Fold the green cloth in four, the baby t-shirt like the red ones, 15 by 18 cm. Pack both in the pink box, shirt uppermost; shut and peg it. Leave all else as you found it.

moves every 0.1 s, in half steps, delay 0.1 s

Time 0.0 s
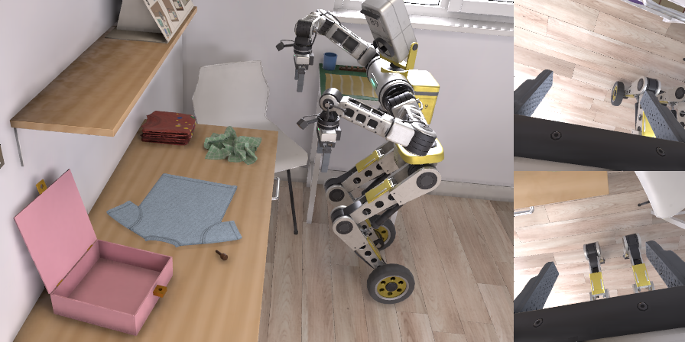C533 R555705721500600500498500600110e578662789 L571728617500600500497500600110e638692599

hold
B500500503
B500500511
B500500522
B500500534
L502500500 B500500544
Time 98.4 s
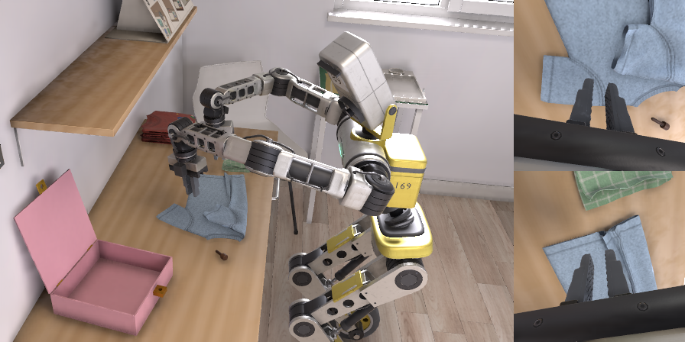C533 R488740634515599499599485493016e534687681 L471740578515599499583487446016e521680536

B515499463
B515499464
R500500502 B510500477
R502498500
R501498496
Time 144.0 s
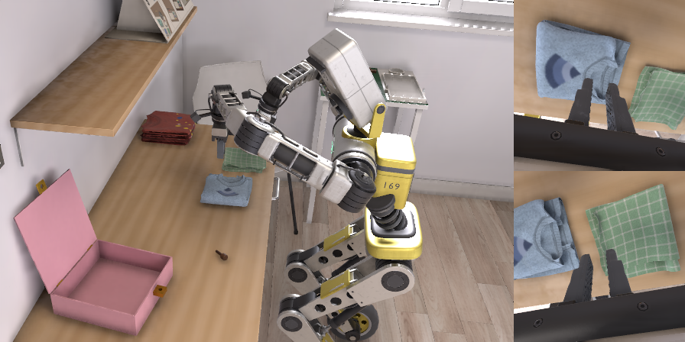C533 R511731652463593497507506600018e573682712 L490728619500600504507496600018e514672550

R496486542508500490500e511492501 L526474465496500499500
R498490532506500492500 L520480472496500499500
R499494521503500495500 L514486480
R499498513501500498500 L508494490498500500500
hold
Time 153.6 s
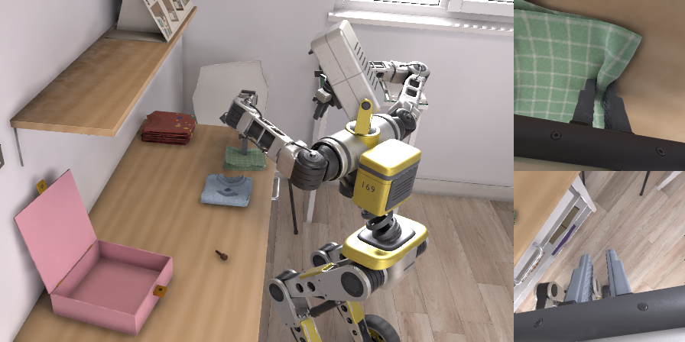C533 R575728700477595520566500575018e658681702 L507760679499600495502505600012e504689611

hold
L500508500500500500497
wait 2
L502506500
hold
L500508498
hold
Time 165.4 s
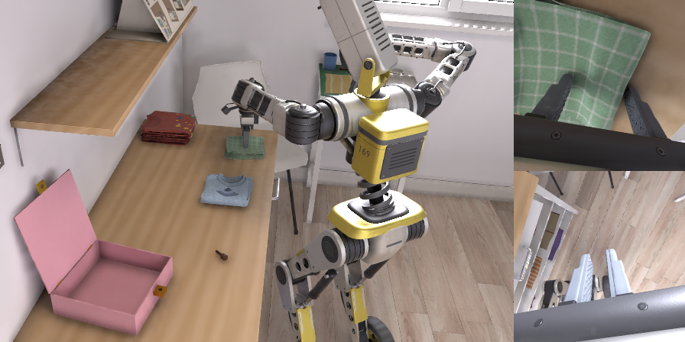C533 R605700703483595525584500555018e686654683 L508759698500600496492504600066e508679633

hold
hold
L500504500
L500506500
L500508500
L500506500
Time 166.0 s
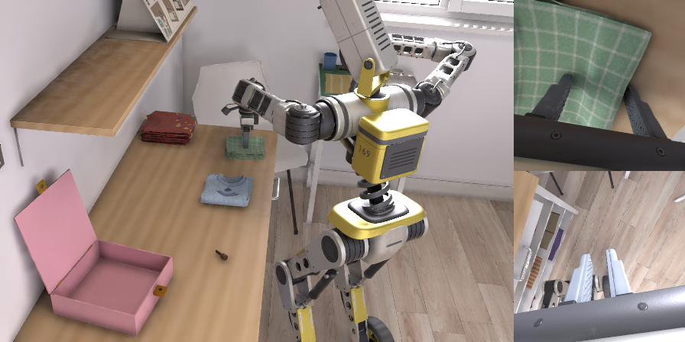C533 R605700703483595525584500555018e686654683 L507760699500600496492503600066e508679633

L500508500
hold
L500508498
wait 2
L500508500500500500497
hold
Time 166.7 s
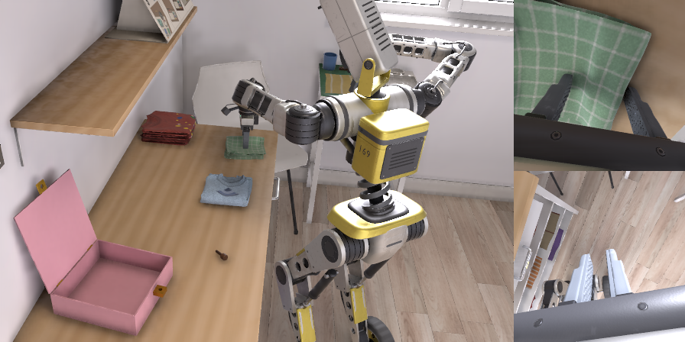C533 R605700703483595525584500555018e686654683 L507760699500600497492503600064e508680633

L500508498498500500497
hold
L500508498500500500497
hold
L500508498500500500497
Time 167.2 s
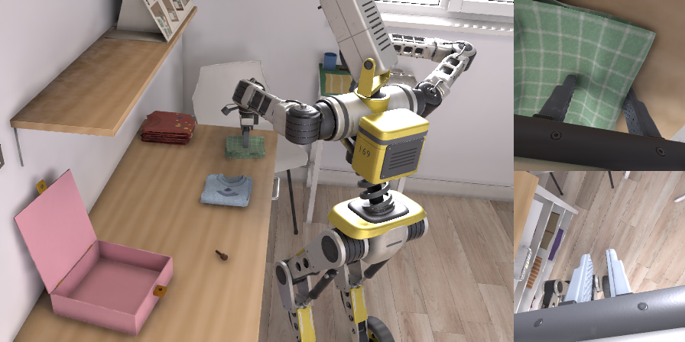C533 R605700703483595525584500555018e686654683 L507760699500600497492503600057e508680633

hold
L500510500500500500497
hold
L500510500500500500497
hold
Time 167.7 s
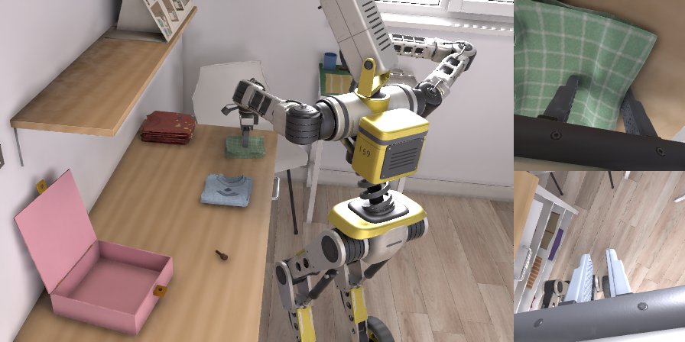C533 R605700703483595525584500555018e686654683 L507760699500600497491503600048e508680633

L500510500500500500497
hold
L502510500500500500497
hold
L502510500500502500497
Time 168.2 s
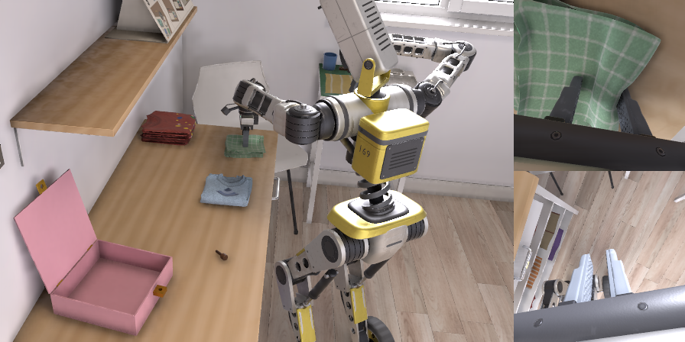C533 R605700703483595525584500555018e686654683 L507760699500600496491504600043e509680633

hold
L500510500502500500497
hold
L500510500500500500497
L500508500
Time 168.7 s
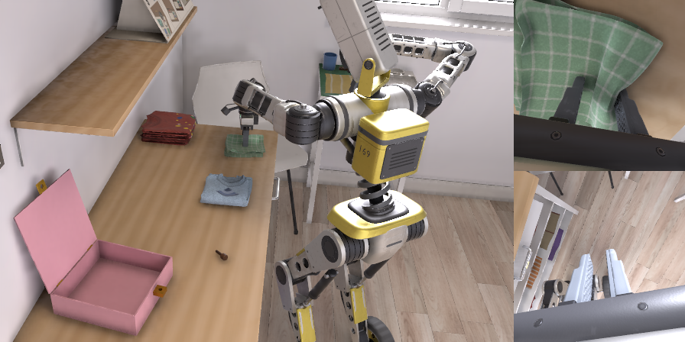C533 R605700703483595525584500555018e686654683 L507760699500600496491504600035e508680633

L502508500500500500497
L500508500502500500500
L500508500502500500497
hold
L500508500500500500497
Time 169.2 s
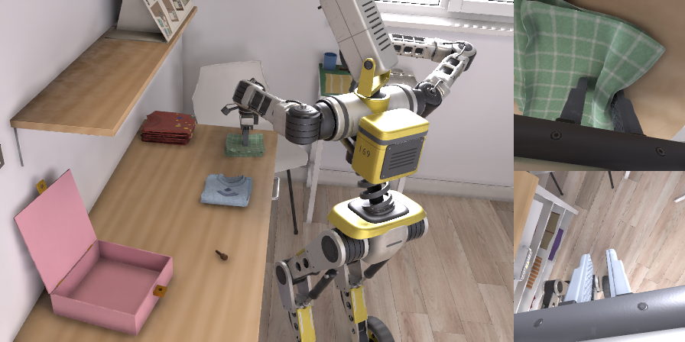C533 R605700703483595525584500555018e686654683 L507760699500600496491504600029e508680633

hold
L502508500500502500497
hold
L500508500502500500497
hold
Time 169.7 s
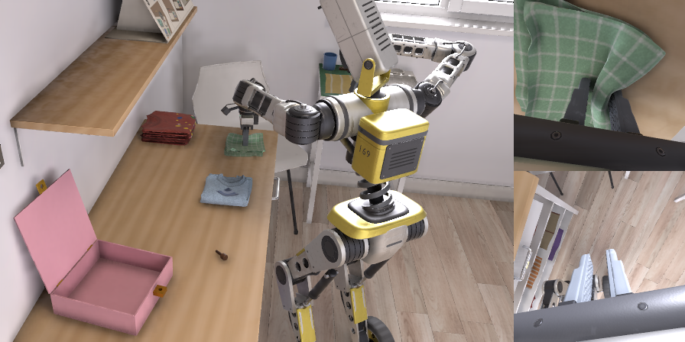C533 R605700703483595525584500555018e686654683 L507760699500600496492504600022e509680633

L500508500500500500497
hold
L502508500500500500497
hold
L500510498500500500497
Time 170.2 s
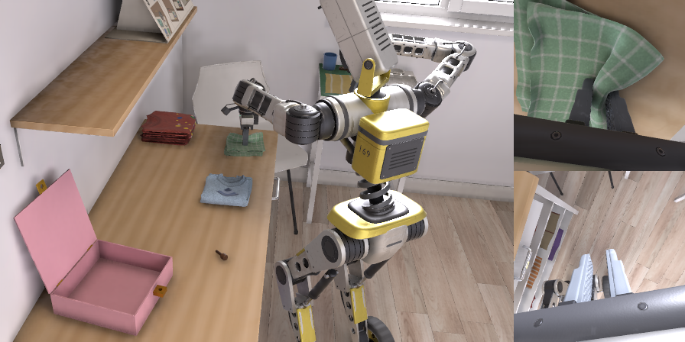C533 R605700703483595525584500555018e686654683 L507760699500600497491503600017e508680633

hold
L501508498500500500497
hold
L500510498500502500497
hold
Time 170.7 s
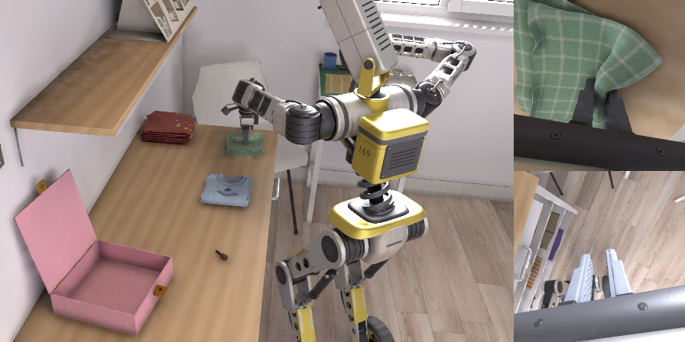C533 R605700703483595525584500555018e686654683 L507760699500600497491503600012e508680633

hold
L501508498
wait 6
L500510498498500500496
hold
hold
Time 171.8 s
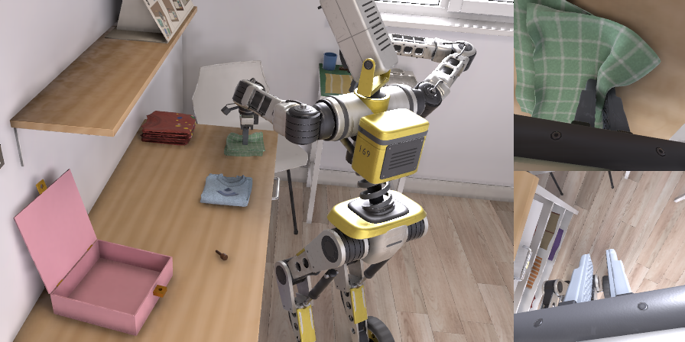C533 R605700703483595525584500555018e686654683 L507759699499600497492503600010e508680633

L501510496500500498500
L501510496500500498497
hold
hold
L500498498
L500492494
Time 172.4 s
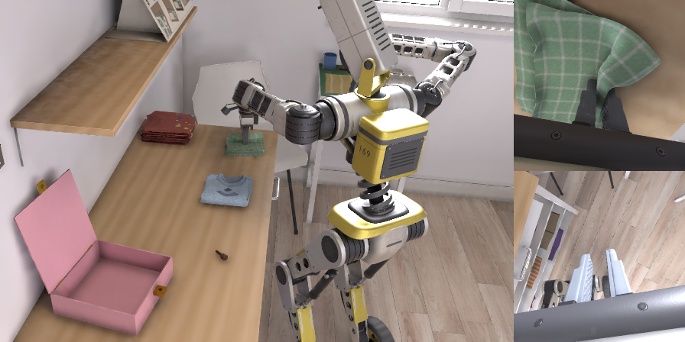C533 R605700703483595525584500555018e686654683 L507759699500600497492503600009e508680633

L501482489
L499472488500500502497
L499462488
L500460485
L499462482
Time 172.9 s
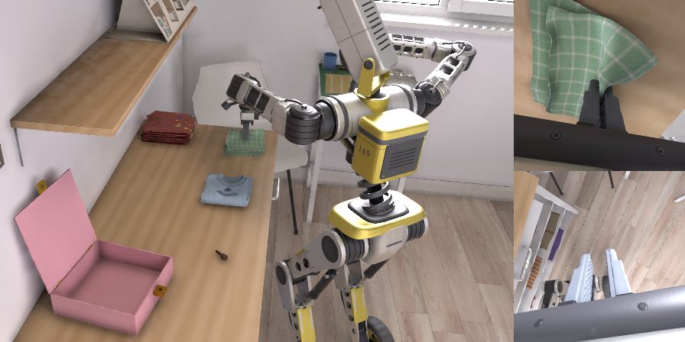C533 R605700703483595525584500555018e686654683 L507752696499600497492503600003e504674630

L498462478
L498462478498500499504
L498462478e482464480
L498464476500500500500
L500464475
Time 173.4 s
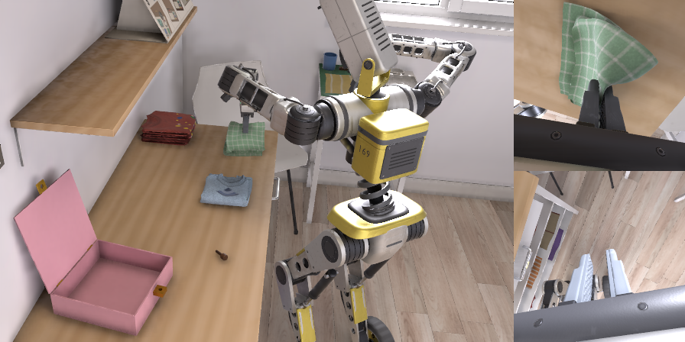C533 R605700703483595525584500555018e686654683 L507742690500600497492503600004e497666625

L500466475
L499470480
L498478484
L499486488
hold
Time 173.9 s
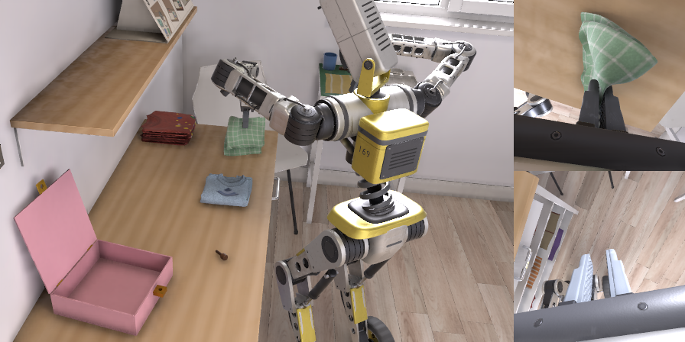C533 R605700703483595525584500555018e686654683 L507734685499600497492503600004e493659619

hold
L500500500
hold
L500498500
L499490496
L498478490
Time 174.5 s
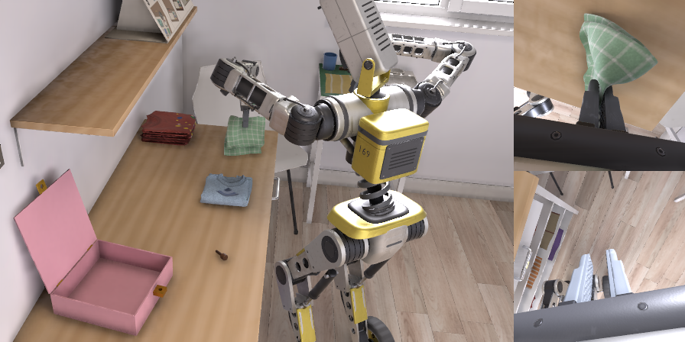C533 R605700703483595525584500555018e686654683 L507733684499600497492503600004e492658619

L498462484502502500500
L497450480502504500500
L496446476502504500500
L497450478502504500500e488468470
L498462484502502500500e492474477
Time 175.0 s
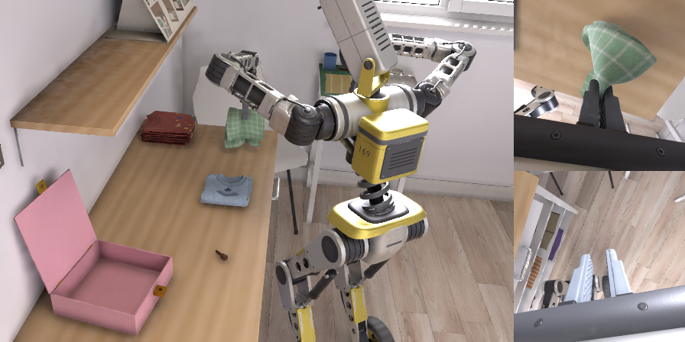C533 R605700703483595525584500555018e686654683 L506722679500600499494501600004e489653613

L498474490e496484484
L499488494
L500496498
L500498500500502500500
L500500500
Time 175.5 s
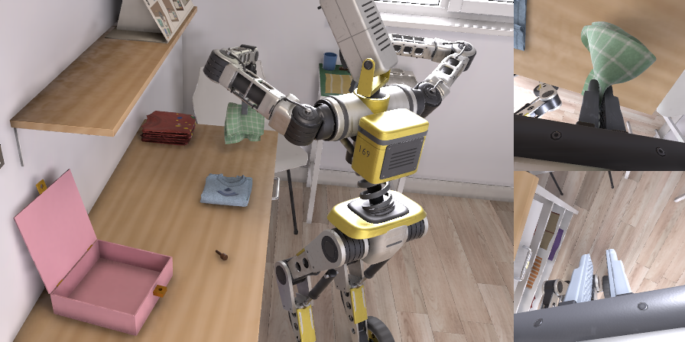C533 R605700703483595525584500555018e686654683 L505717677500600500495500600004e488649609

hold
hold
hold
hold
B500500508
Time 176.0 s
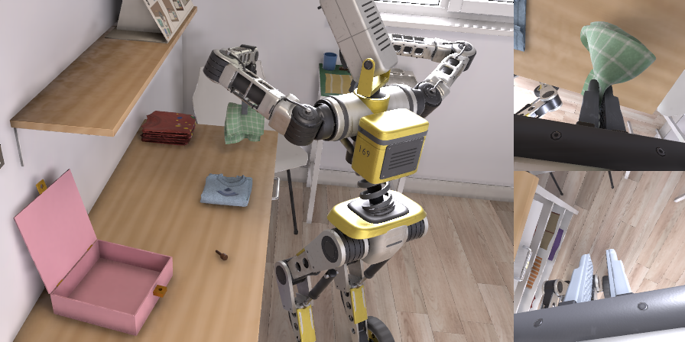C533 R605700703483595525584500555018e686654683 L505717677500600500496500600004e488649609

B500500522
R498500500 B500500539
L498500499 B500500552
R498500499 B500500562
L500500498500498500500 B500500567
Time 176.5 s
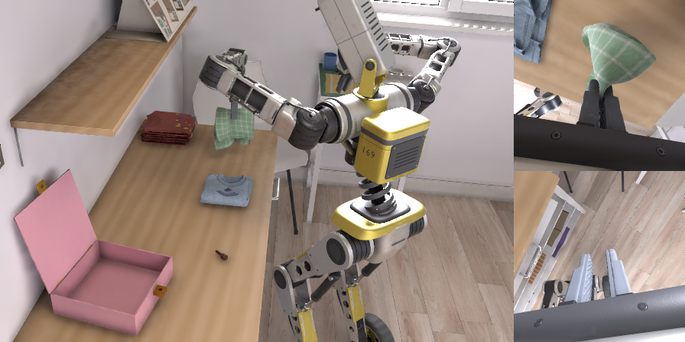C533 R590700703480595522576500565018e676654691 L495717664500600500483500599004e486649597

B500500568
R500500500 B500500564
B500500555
B500500542
B500500527
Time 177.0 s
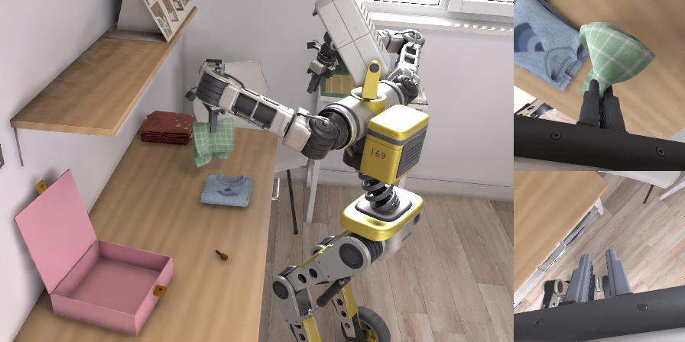C533 R564700697476595517559500581018e648653706 L479717638500600500460500592004e486649569

R502500501 L500498502
L501500504
R502500501
L500500500
hold
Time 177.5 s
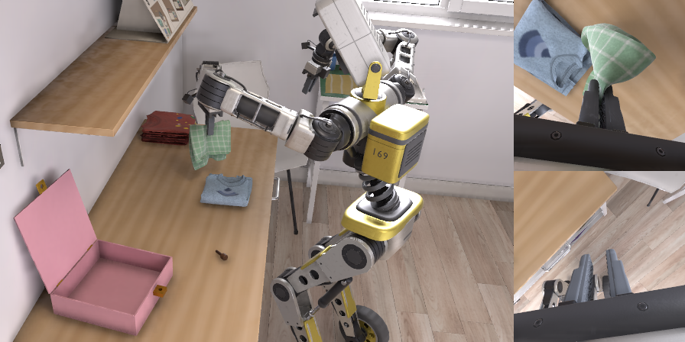C533 R561700696475595517557500582018e643654708 L478717635500600499457500590004e487649564

hold
hold
hold
L499500488500502502500
L500498475500504502500
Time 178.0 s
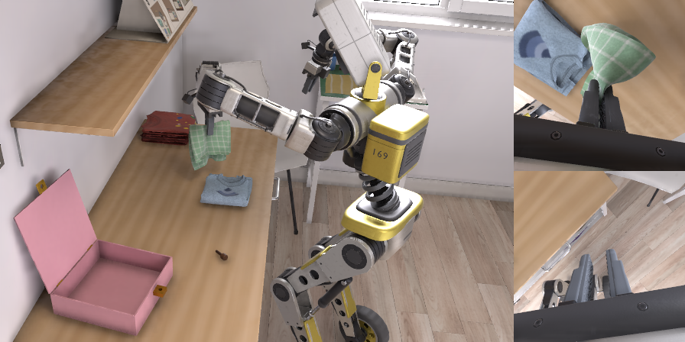C533 R561700696475595517557500582018e643654708 L478717634500600500457500590004e487649564

L500496459499506504500
L498494445498508507500
L496494435498510507500
L497494433500510506500
L495494433500510506500
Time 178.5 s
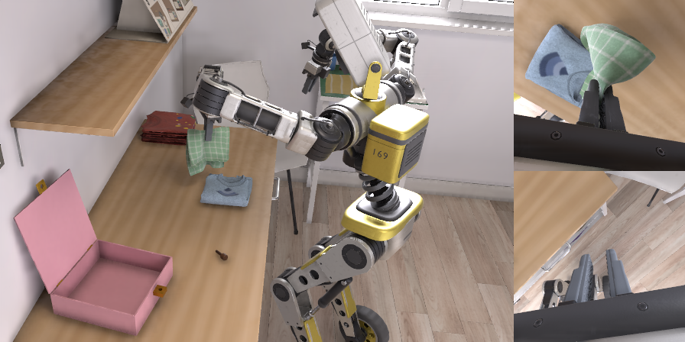C533 R561700696475595516557500582018e643654708 L477716621495600499464499593004e487647552

L493494432498510507500e508494434
L491494432498510507500
L492494434498512507500
L490496435498512507500
L490496435498510509500
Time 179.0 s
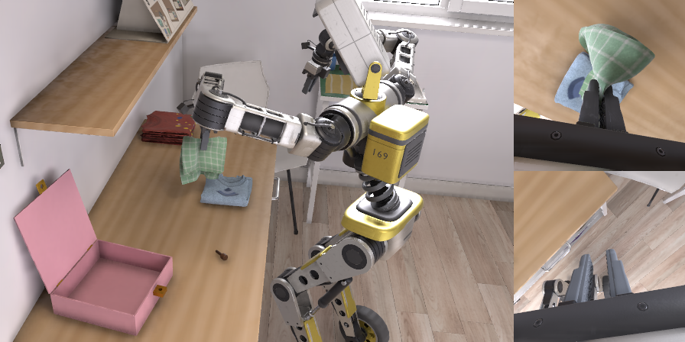C533 R561700696475595516557500582018e643654708 L475714602488599499474497597004e488647534

L488496435498510509500
L487496433498510507500
L488496435498510507500
L486496436498510507500
L486496436498510507500
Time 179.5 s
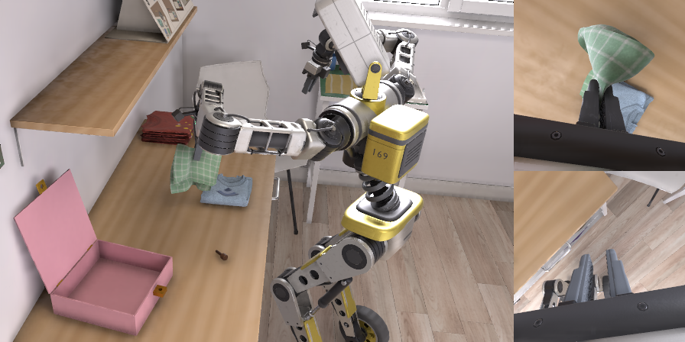C533 R561700696475595516557500582018e643654708 L472713585481598500484497599004e494653515

L486498436500510508500
L484498438500510508500
L484498438498512507500
L484498438498512507500
L484500438498510507500
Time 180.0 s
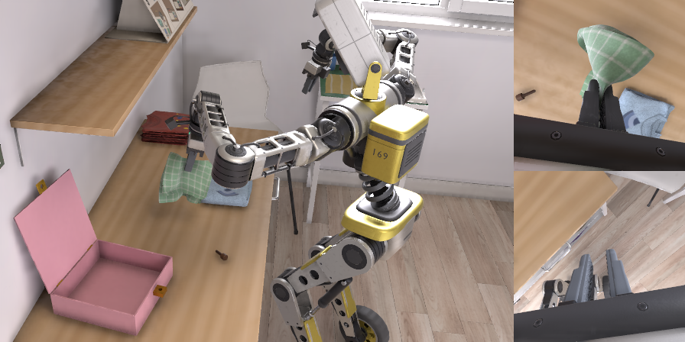C533 R561700696475595516557501582018e643654708 L468713568474597502495497600004e503665500

L482500438500508506500
L478500439499508504500
L476500438497510505500
L474500438497510505500
L473500441499510504500
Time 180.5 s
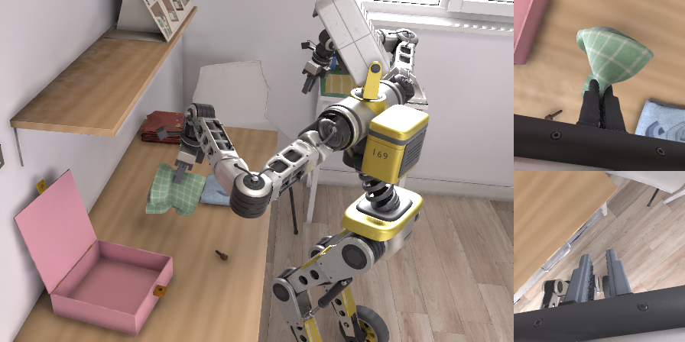C533 R561700696475595516557500582018e643654708 L462713551469595503504498600004e514677490

L471500441499508504500
L468500440499508504500
L466500440499510504500e523526492
L467500442499510504500e517522496
L467500442499510504500e516518496
